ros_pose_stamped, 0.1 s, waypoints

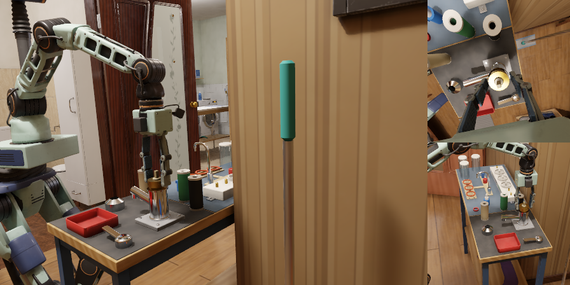R 628 -190 129, 0 -1 -100, 90 -43 1, 60. Camera 1028 -974 365, -28 94 -17, 96 28 -5
pose: {position: {x: 0.6284, y: -0.1901, z: 0.1288}, orientation: {x: 0.845, y: 0.535, z: -0.002, w: 0.005}}
gripper: {position: 0.0602}

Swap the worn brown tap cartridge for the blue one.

pose: {position: {x: 0.6281, y: -0.1918, z: 0.1291}, orientation: {x: 0.844, y: 0.536, z: -0.003, w: 0.005}}
gripper: {position: 0.0609}
